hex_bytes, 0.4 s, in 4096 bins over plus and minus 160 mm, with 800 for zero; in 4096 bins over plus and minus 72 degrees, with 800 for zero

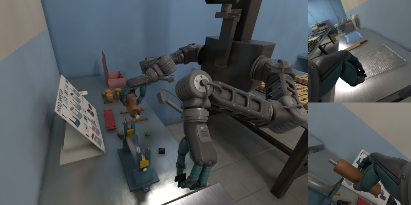R -92 347 632, -33 94 -12, -87 -35 -34, 38, tips 15 20 124, 24 73 125, 7 73 125, -10 43 56. L 80 349 269, -26 96 -10, -38 0 92, 14, tips 15 -32 124, 24 -62 125, 7 -62 125, -10 -43 55. Base. Camera 588, 1 48 88, 100 -3 0

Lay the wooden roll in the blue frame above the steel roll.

C6F8838808008097DDC21800800800800800800800800800800800800800800800800800800FFF800800800800800800800800800800800800800800800
